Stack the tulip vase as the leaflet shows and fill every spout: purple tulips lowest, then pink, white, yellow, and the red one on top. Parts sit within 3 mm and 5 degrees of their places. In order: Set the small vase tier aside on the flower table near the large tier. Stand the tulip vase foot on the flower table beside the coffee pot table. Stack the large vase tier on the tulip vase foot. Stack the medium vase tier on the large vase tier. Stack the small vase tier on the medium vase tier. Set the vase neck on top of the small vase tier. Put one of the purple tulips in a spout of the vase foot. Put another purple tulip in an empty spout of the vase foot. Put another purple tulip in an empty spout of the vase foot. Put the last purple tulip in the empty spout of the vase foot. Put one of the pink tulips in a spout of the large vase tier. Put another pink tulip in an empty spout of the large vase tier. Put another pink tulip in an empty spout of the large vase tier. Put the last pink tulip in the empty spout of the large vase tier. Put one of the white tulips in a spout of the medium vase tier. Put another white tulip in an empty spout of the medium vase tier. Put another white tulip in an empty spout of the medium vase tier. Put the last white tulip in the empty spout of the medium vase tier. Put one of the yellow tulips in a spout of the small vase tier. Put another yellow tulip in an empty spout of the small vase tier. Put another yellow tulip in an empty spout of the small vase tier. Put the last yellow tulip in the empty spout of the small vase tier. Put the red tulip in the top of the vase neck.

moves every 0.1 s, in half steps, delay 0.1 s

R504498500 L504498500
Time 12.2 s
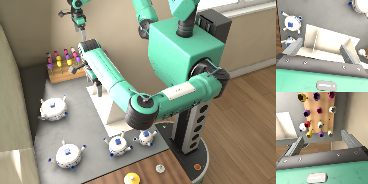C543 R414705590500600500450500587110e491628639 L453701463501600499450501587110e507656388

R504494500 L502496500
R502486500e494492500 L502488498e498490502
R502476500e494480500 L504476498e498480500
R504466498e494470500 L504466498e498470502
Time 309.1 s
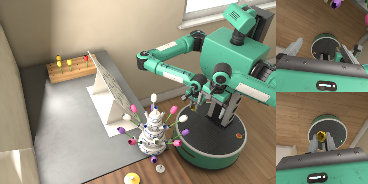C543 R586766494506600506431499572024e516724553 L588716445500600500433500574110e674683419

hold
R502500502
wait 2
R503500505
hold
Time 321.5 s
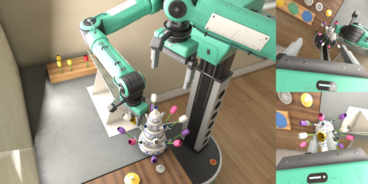C543 R501698411506600506431500572024e454639490 L525616384500600500432500573110e612583360

R513520515
R511520513
R509518513
R508510510
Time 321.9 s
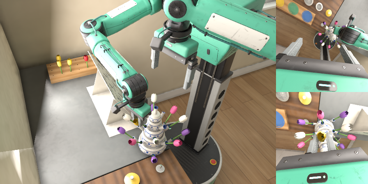C543 R504702413506600506431500572024e455642491 L525616384500600500432500573110e612583360

hold
hold
hold
R500498502502500500518
hold
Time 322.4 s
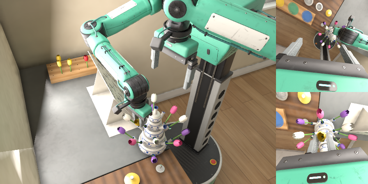C543 R505704414506600506431500572024e455643492 L525616384500600500432500573110e612583360

hold
hold
R501490502
R500472502
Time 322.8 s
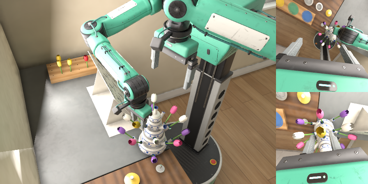C543 R505704414506600507431499572042e455643491 L525616384500600500432500573110e612583360

R498452501e495472497
R494438501e492464498
R482436514500504500500
R459448541501514502500
